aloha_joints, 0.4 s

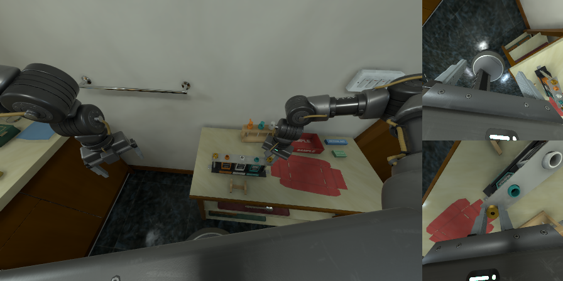R joints 93 49 -117 117 -67 -9 -160, 432 -333 955, 0 0 -100, 69 72 0, 25. L joints 118 39 -118 134 -69 9 -150, 401 261 1103, 0 0 -100, 47 -88 0, 110. Torso joints 849. Camera 125 -10 1538, 61 -8 -79, -13 -99 0
[2.055, 0.687, -2.051, 2.346, -1.199, 0.154, -2.621, 1.00, 1.626, 0.849, -2.045, 2.041, -1.166, -0.158, -2.800, 0.23, 0.849]

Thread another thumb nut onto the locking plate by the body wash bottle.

[2.054, 0.684, -2.051, 2.343, -1.199, 0.155, -2.621, 1.00, 1.613, 0.849, -2.047, 2.029, -1.157, -0.166, -2.812, 0.11, 0.849]
